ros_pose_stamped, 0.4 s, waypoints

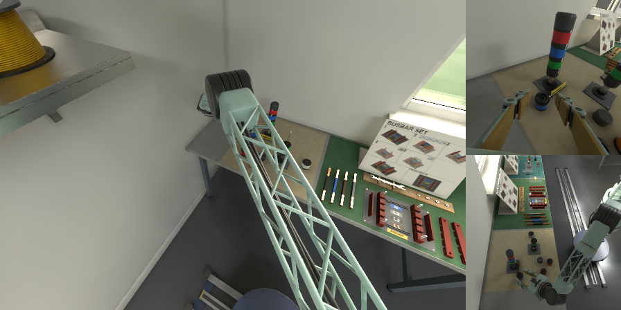R 887 586 94, 55 -55 -63, -71 -71 0, 68. Camera 47 247 873, 56 31 -77, 48 -87 0
pose: {position: {x: 0.8874, y: 0.5864, z: 0.0942}, orientation: {x: 0.834, y: -0.344, z: 0.399, w: 0.164}}
gripper: {position: 0.0680}

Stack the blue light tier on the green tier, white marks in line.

pose: {position: {x: 0.9093, y: 0.5660, z: 0.0338}, orientation: {x: 0.837, y: -0.336, z: 0.401, w: 0.161}}
